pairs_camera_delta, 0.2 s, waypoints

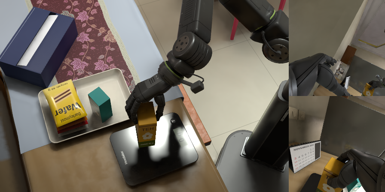R 3 54 922, -8 81 58, -97 7 -24, 40, tips 13 11 105, 17 64 105, 3 64 105, -10 63 102, -23 74 92. L 529 141 790, -93 -22 28, 36 -55 75, 81, tips 13 10 103, 18 -89 104, 3 -89 105, -11 -90 102, -24 -88 86. Camera 1024, 0 -50 -86

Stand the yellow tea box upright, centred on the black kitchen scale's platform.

R: position x=+10 y=+31 z=+29 rotation rx=+0.0 ry=-1.0 rz=-1.8 grip=-15 thumb thumb_x=+1 thumb_y=+15 thumb_z=-2 index index_x=+0 index_y=-10 index_z=-2 middle middle_x=+0 middle_y=-4 middle_z=+0 ring ring_x=+0 ring_y=-2 ring_z=-1 little little_x=+0 little_y=+2 little_z=-1 | L: position x=+0 y=+1 z=+0 rotation rx=+0.0 ry=-0.1 rz=+0.1
